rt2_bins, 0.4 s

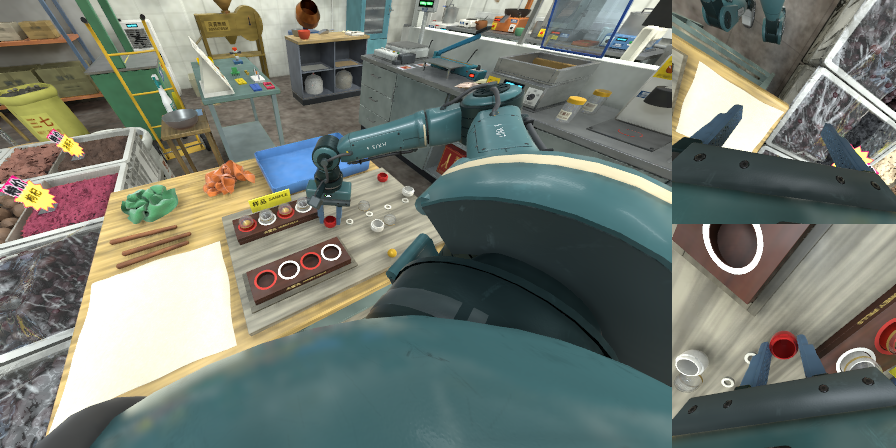R 403 -377 45, -1 0 -100, 80 60 -1, 37. L 337 246 245, 0 0 -100, 0 100 0, 110. Base. Head -47 47. Camera 84 -58 509, 46 -50 -73, -73 -68 0

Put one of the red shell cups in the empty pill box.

0 127 146 153 128 128 128 175 128 128 128 128 128 128 0 128 128 128 128 128
